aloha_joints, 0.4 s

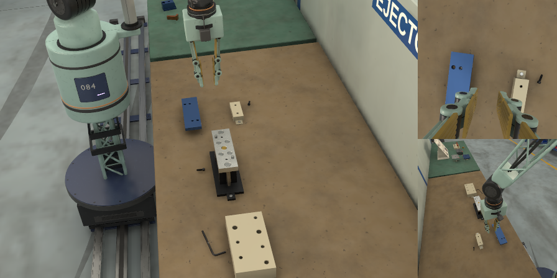R joints -39 28 119 0 32 46, 526 402 1012, 0 1 -100, 14 99 1, 35. Torso joints 145. Base. Camera 1993 100 1944, -77 15 -62, 25 97 -7
[-0.679, 0.493, 2.085, 0.008, 0.557, 0.809, 0.20, 0.145, 0.000, 0.000, 0.000]

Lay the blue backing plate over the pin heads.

[-0.592, 0.528, 2.178, 0.012, 0.431, 0.718, 0.43, 0.145, 0.000, 0.000, 0.000]
